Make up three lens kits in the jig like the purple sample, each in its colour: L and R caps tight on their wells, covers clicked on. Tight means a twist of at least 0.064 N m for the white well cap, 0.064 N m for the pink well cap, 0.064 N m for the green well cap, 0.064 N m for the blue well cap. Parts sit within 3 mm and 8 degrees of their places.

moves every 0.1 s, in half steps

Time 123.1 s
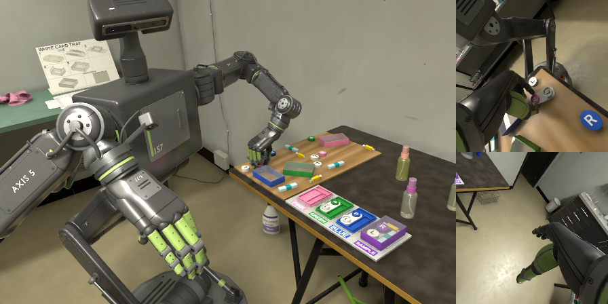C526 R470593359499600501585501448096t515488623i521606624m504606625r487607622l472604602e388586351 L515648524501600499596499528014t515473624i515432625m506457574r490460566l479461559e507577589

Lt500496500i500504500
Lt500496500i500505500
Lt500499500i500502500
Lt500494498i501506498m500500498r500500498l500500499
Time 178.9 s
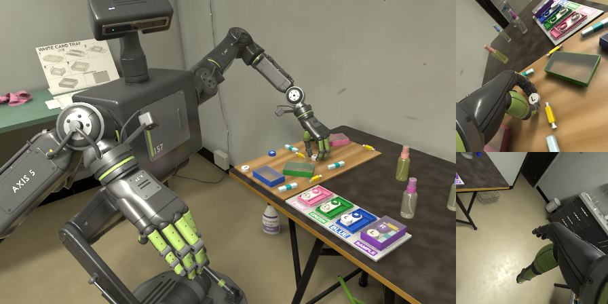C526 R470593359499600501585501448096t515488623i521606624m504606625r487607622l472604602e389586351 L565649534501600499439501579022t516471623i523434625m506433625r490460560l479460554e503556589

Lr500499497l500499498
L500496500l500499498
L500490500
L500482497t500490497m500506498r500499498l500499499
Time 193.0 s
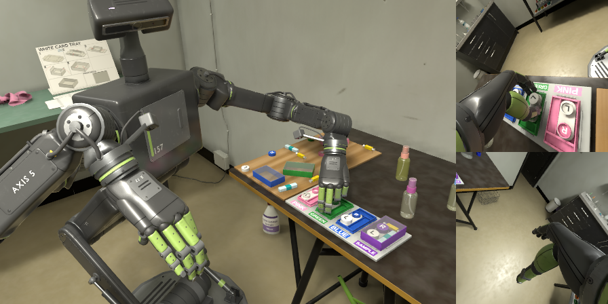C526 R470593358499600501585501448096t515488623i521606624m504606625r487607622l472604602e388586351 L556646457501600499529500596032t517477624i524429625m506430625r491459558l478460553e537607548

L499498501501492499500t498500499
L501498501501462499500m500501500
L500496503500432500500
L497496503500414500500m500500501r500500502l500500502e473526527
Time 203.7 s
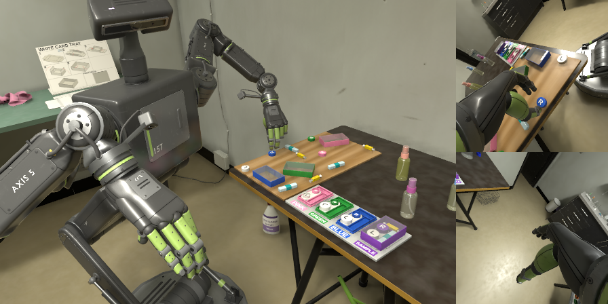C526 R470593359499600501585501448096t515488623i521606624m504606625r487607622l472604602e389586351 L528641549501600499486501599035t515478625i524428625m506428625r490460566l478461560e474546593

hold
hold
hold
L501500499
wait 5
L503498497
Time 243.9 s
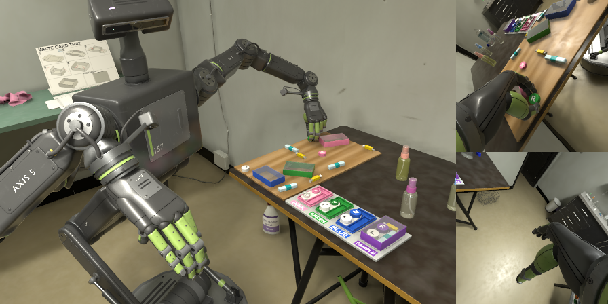C526 R470593359499600500585501448096t515488623i521606624m504606625r487607622l472604602e389586351 L570649575501600499490501600023t515471623i523434625m506433624r491460560l479460554e507566589

Lm500503500r500499497l500500498
hold
hold
Lt500493499r499499498l500499499
L500498497
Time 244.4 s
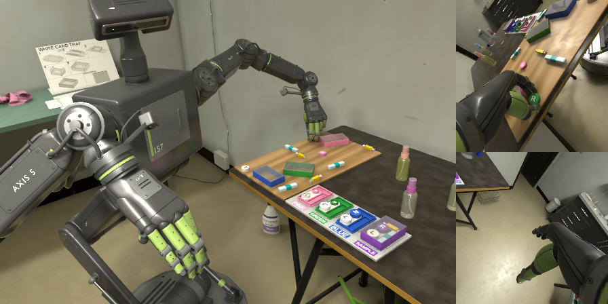C526 R470593359499600500585501448096t515488623i521606624m504606625r487607622l472604602e389586351 L570649575501600499490501600022t515471624i524434625m506434625r490458557l479459552e507566589

L501498496
L501500496i500504500m500504499r500498499l500499499
hold
Lt500492498m500505499
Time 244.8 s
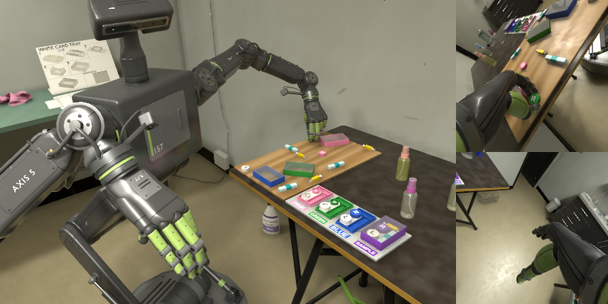C526 R470593359499600500585501448096t515488623i521606624m504606625r487607622l472604602e389586351 L570649574501600499490501600022t515471624i524434625m506434625r490457556l478458551e507566588

L500500497t501490497i499504499m500505498
Lt501488497i499505499m500506498
hold
Le496510504
hold
Le492514506
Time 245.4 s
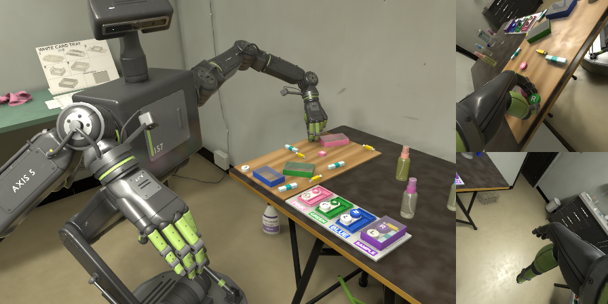C526 R470593359499600501585501448096t515488623i521606624m504606625r487607622l472604602e388586351 L570649574501600499490501600021t515471624i524435626m506434625r490457556l478458550e507567589

Lt501492498i499503499m500504499
Lt501491498e492514506
Lt501490497i499504499m500505498
Lt501488497i499505499m500506498e492514506
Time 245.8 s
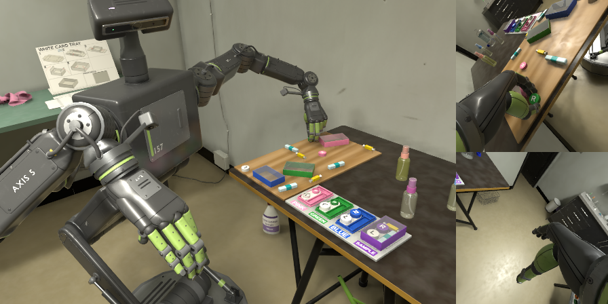C526 R470593359499600501585501448096t515488623i521606624m504606625r487607622l472604602e389586351 L570649574501600499490501600022t516471624i524434625m506434625r490457556l478458550e505570590

Lt500490497i500504499m500505498
L499496499t500489497i500505499e492510506
L499490499t500490498i500504499e493508504
L501480499t501492498
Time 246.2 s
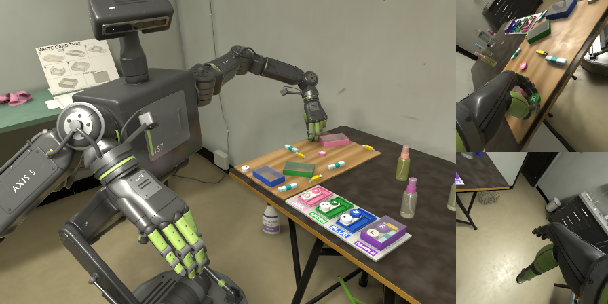C526 R470593359499600500585501448096t515488623i521606624m504606625r487607622l472604602e389586351 L570649574501600499490501600022t515471624i524434626m507434625r490457556l478458550e504572591

L500470500i499503499
L499462499m499504499
L500458497
L500458494
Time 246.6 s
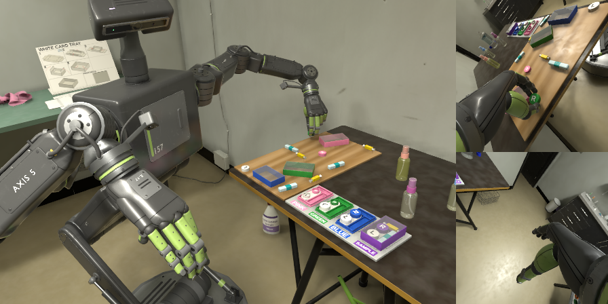C526 R470593359499600500585501448096t515488623i521606624m504606625r487607622l472604602e389586351 L570642574501600500490501600022t516471624i524434625m506434625r490457556l478458550e501571592

L501460487500498500500
L498468465500488500500
L495478434500478500500
L492486400500466500500
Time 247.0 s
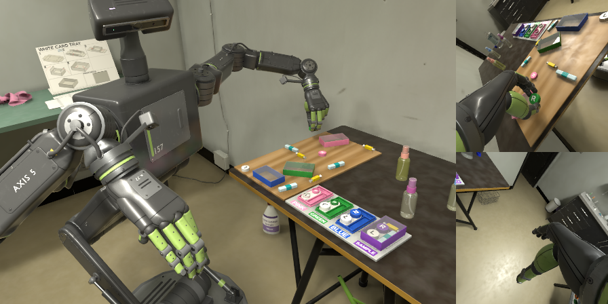C526 R470593359499600500585501448096t515488623i521606624m504606625r487607622l472604602e389586351 L570636569501600500484500599022t516471624i524434625m506434625r490457556l478458550e497569593

L492494374500456500500
L491498367500454500500t500491498i499505499m500505498
L491498373499456501500m500506498e501486499
L491498381499458501500t500489497i499506499e518490493
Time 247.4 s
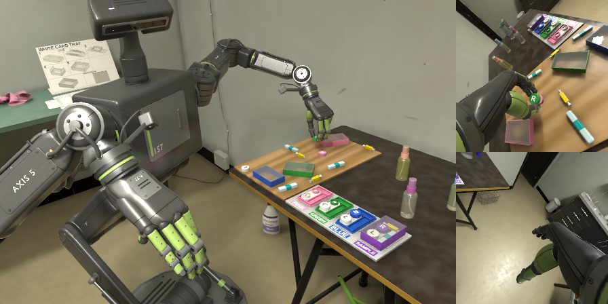C526 R470593359499600500585501448096t515488623i521606624m504606625r487607622l472604602e389586351 L568634544500600501455500590022t516471624i524434625m506434625r490457556l478458550e494565594

L494498390500462500500e531496489
L492500397500464500500t500488497m500507498
L492500400499466501500
L492500397499464501500t500489497
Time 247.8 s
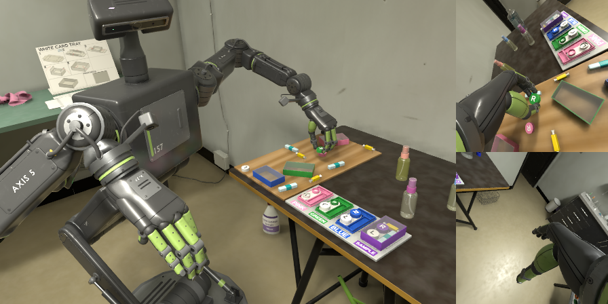C526 R470593359499600500585501448096t515488623i521606624m504606625r487607622l472604602e389586351 L566634518500600501431499572021t515471624i524434626m506434625r490457556l478458550e503566591

L494500395500462500500t500488496i499506498
L494500387500458497500
L494502370500454497500
L492506360500450500500
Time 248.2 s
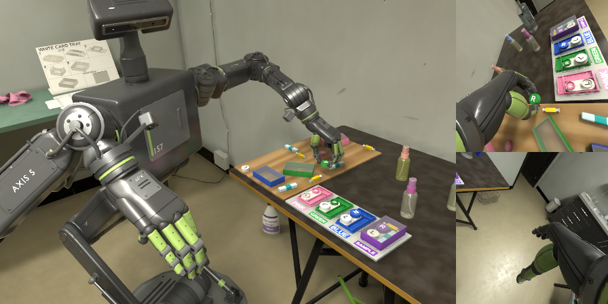C526 R470593359499600500585501448096t515488623i521606624m504606625r487607622l472604602e389586351 L564635493500600500413500549021t515471624i524435625m506434625r490457556l478458550e522580579

L494512361500450500500e612586350
L492520377501456499500
L491526404501466499500
L493528434500476500500t501490497i500504499
